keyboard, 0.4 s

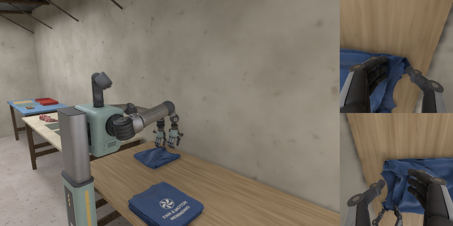R 46 687 1635, 2 100 2, -69 3 -73, 50, tips 0 -34 145, 23 34 146, 0 33 147, -23 33 146. L -72 767 1821, 3 100 1, 68 -3 73, 43, tips 0 31 145, 23 -29 147, 0 -29 147, -23 -29 147. Base. Camera 804, 0 24 97, 100 -1 0

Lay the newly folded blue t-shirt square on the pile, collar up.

L> f9 e1 j1
